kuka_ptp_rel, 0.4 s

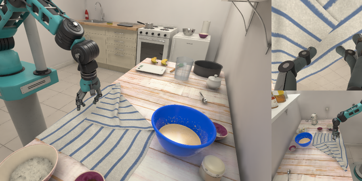R joints -87 53 79 -7 50 134, 20 572 80, -8 -4 -100, 75 -66 -4, 31, tips 0 -8 122, 19 61 123, 0 38 123, -19 61 123. Camera 470 960 461, -81 -34 -48, -41 91 5

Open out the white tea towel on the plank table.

PTP_REL {A1 0.52, A2 1.24, A3 -1.90, A4 0.30, A5 1.32, A6 -0.02}
GRIP(29.7)
SET_middle({middle_x 0.0, middle_y -3.5, middle_z 0.0})
